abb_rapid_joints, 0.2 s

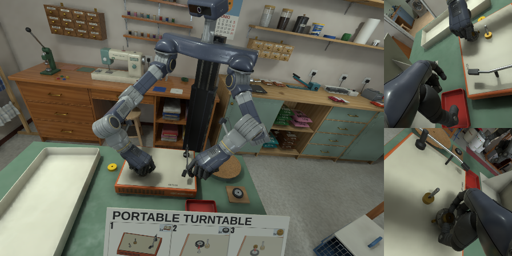R joints 5 67 -46 35 77 -87 -82, 595 -30 62, 1 0 -100, -19 98 0, 12, tips 18 28 107, 18 66 108, 6 44 65, -10 40 58, -22 40 53. L joints 40 58 -46 80 65 -87 -30, 570 209 152, 0 -1 -100, -65 76 -1, 39, tips 15 -10 115, 15 -84 116, 6 -43 74, -10 -40 66, -21 -39 60. Torso joints 570. Base. Camera 1001 256 634, -80 -21 -56, -35 93 14
T_ROB_R: MoveAbsJ [5.3,67.0,-45.5,35.2,77.4,-87.2,-82.2], vmax, fine, tool0;
T_ROB_R: g_MoveTo 12.2;
T_ROB_R: Set_thumb [17.8,27.5,107.1];
T_ROB_R: Set_index [17.6,65.6,108.3];
T_ROB_R: Set_middle [6.4,43.8,65.1];
T_ROB_R: Set_ring [-9.7,40.1,58.0];
T_ROB_R: Set_little [-21.9,39.9,52.5];
T_ROB_L: MoveAbsJ [40.3,58.4,-46.3,79.8,65.4,-87.3,-30.3], vmax, fine, tool0;
T_ROB_L: g_MoveTo 39.3;
T_ROB_L: Set_thumb [14.9,-9.5,114.7];
T_ROB_L: Set_index [15.3,-84.2,115.6];
T_ROB_L: Set_middle [6.4,-43.5,74.4];
T_ROB_L: Set_ring [-10.0,-40.1,65.9];
T_ROB_L: Set_little [-21.1,-39.1,59.7];
Set_torso [570.2];
Set_base [0.0,0.0,0.0];

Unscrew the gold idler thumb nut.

T_ROB_R: MoveAbsJ [5.4,66.9,-45.4,35.6,77.2,-86.8,-81.4], vmax, fine, tool0;
T_ROB_R: g_MoveTo 13.9;
T_ROB_R: Set_thumb [17.9,26.5,106.5];
T_ROB_R: Set_index [17.5,66.8,108.3];
T_ROB_R: Set_middle [6.4,43.8,66.9];
T_ROB_R: Set_ring [-9.7,40.0,59.0];
T_ROB_R: Set_little [-21.3,39.9,53.6];
T_ROB_L: Set_thumb [14.9,-9.4,114.7];
T_ROB_L: Set_middle [6.3,-43.7,73.8];
T_ROB_L: Set_ring [-10.4,-40.2,66.2];
T_ROB_L: Set_little [-20.8,-39.1,59.8];
